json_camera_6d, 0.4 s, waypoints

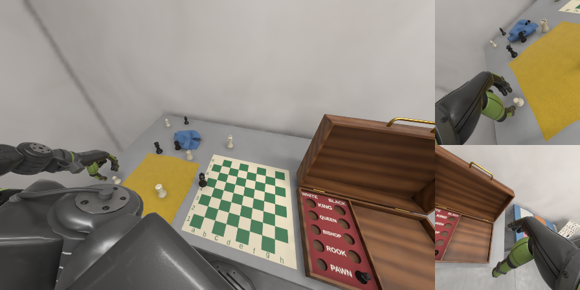R 551 143 120, 0 73 68, 60 -54 58, 96, tips 15 -12 123, 21 106 124, 4 106 125, -13 107 122, -28 104 102. L -424 109 567, 1 73 69, -27 66 -70, 31, tips 14 -24 124, 24 -70 125, 6 -70 125, -10 -41 66, -21 -39 59. Base. Head 37 43. Camera 538, 0 -73 -68
{"right": {"position": [0.551, 0.143, 0.120], "rotation": [-0.797, -0.413, 0.440, 0.603, -0.544, 0.583], "gripper": 0.096, "thumb": [0.015, -0.012, 0.123], "index": [0.021, 0.106, 0.124], "middle": [0.004, 0.106, 0.125], "ring": [-0.013, 0.107, 0.122], "little": [-0.028, 0.104, 0.102]}, "left": {"position": [-0.424, 0.109, 0.567], "rotation": [0.963, 0.180, -0.200, -0.269, 0.661, -0.700], "gripper": 0.031, "thumb": [0.014, -0.024, 0.124], "index": [0.024, -0.070, 0.125], "middle": [0.006, -0.070, 0.125], "ring": [-0.010, -0.041, 0.066], "little": [-0.021, -0.039, 0.059]}, "base": [0.000, 0.000, 0.000], "head": [0.648, 0.752]}

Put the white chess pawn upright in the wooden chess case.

{"right": {"position": [0.551, 0.143, 0.121], "rotation": [-0.797, -0.413, 0.439, 0.603, -0.543, 0.584], "gripper": 0.096, "thumb": [0.015, -0.012, 0.123], "index": [0.021, 0.106, 0.124], "middle": [0.004, 0.106, 0.125], "ring": [-0.013, 0.107, 0.122], "little": [-0.028, 0.104, 0.102]}, "left": {"position": [-0.424, 0.114, 0.572], "rotation": [0.963, 0.182, -0.199, -0.269, 0.660, -0.701], "gripper": 0.031, "thumb": [0.015, -0.024, 0.124], "index": [0.024, -0.070, 0.125], "middle": [0.006, -0.069, 0.125], "ring": [-0.010, -0.041, 0.066], "little": [-0.021, -0.039, 0.059]}, "base": [0.000, 0.000, 0.000], "head": [0.648, 0.752]}
